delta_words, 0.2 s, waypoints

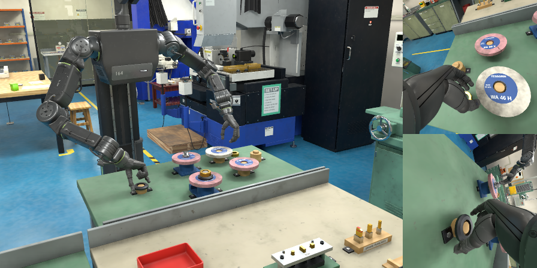R -249 616 1342, 33 91 -24, 58 1 81, 50, tips 13 -3 105, 12 83 106, 5 36 62, -8 34 55, -18 33 50. L 109 556 1698, -33 93 -16, -84 -21 51, 30, tips 13 -18 104, 18 -61 105, 3 -60 105, -11 -61 102, -23 -62 92. Base. Camera 1498, -1 30 95, 100 2 0

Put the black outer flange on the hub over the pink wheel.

R left 1 tipaway 0 close 1t500500500i501499500m500500500r500500499l500500500 L right 38 down 42 away 21 tipaway 6 cw 16 tipright 20 open 1t500500500i500499500m500499500l500500500 B500500500
